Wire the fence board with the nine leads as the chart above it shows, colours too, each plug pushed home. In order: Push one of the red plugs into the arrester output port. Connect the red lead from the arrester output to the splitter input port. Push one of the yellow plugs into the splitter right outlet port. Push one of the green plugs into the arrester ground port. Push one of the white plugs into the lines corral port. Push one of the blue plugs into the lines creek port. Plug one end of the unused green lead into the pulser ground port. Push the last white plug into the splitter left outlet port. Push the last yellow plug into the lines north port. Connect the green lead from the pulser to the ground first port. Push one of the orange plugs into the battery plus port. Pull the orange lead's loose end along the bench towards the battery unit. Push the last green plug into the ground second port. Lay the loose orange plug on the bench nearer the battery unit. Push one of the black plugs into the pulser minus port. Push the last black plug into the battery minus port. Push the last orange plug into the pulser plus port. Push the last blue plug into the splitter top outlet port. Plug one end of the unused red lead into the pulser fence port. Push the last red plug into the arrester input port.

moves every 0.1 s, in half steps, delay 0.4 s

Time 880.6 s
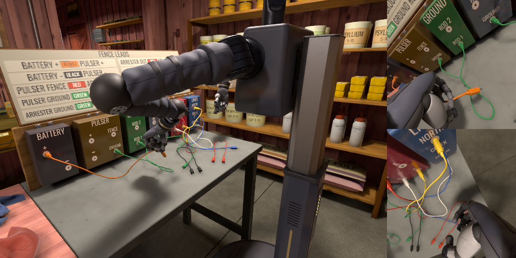C518 R527569544467548419504587550016t517525606i517569608m507543574r490541566l478539559e621508576 L459593456496600494588500452000t517460605i519450608m506455563r490457556l478458551e452519377

L500502490502498498500e469416551
L485498474500494500500e484426527
L486496479
L496500489498498500500
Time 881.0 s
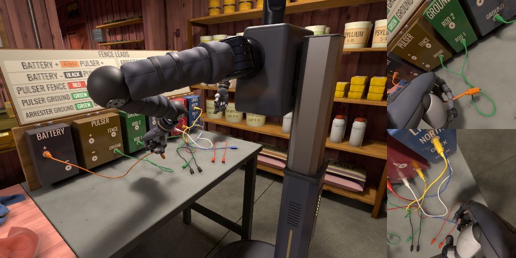C518 R527569544467548419504587550016t517525606i517569608m507543574r490541566l478539559e621508576 L460593454498600496589500454000t517460605i519450608m506455563r490457556l478458551e452515376

hold
L500500500
hold
hold
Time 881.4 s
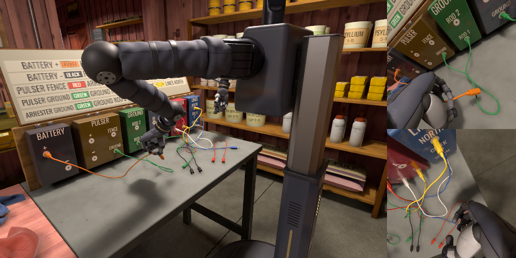C518 R527569544467548419504587550016t517525606i517569608m507543574r490541566l478539559e621508576 L458593451499600496590500456000t517460605i519450608m506455563r490457556l478458551e448502381

hold
hold
L497502495500494500500
L492506490502486500500e504514489
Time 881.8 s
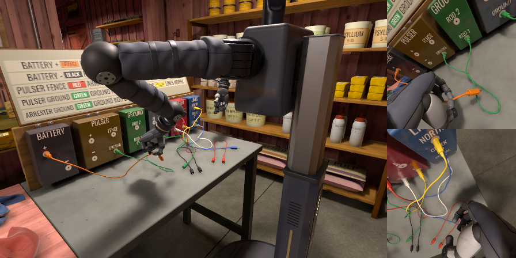C518 R527569544467548419504587550016t517525606i517569608m507543574r490541566l478539559e621508576 L458593450498600496590499456000t517460605i519450608m506455563r490457556l478458551e448502381

L487508483502478498500e510524480
L485512474504468499500e512528474
L480516467506460499500e514530474
L475518462506454499500e515530477
